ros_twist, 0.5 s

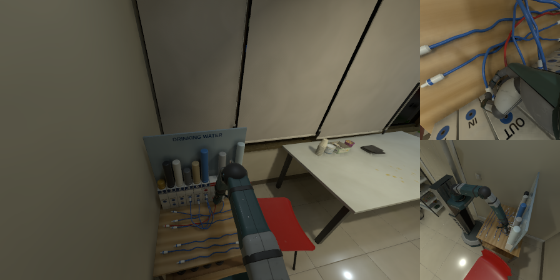R 646 -58 833, 45 -57 -69, -11 73 -67, 1, tips 18 34 106, 21 56 108, 7 45 63. Camera 27 156 1775, 83 -16 -54, -19 -98 0

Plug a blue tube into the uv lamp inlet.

twist: {linear: {x: 0.001, y: 0.000, z: 0.000}, angular: {x: 0.00, y: -0.03, z: -0.03}}
gripper: {position: 0.000}
thumb: {thumb_x: 0.001, thumb_y: 0.008, thumb_z: -0.007}
index: {index_x: 0.002, index_y: -0.005, index_z: -0.004}
middle: {middle_x: 0.000, middle_y: 0.000, middle_z: 0.000}
